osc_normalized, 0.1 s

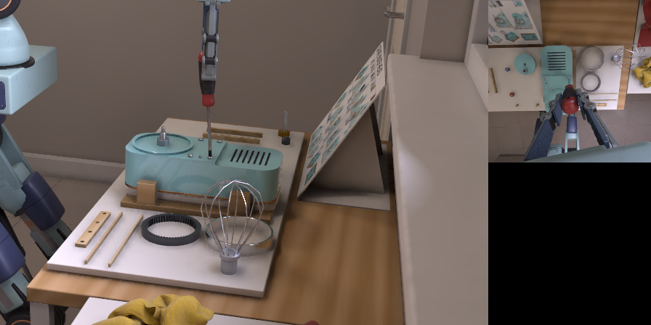R 486 -136 1022, 0 0 -100, 21 -98 0, 31. Base. Camera 685 -1514 1366, -8 93 -35, 99 11 6

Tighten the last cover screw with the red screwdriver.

[0.002, 0.007, 0.000, -0.001, 0.003, -0.126, 0.69, 0.000, 0.000, 0.000]
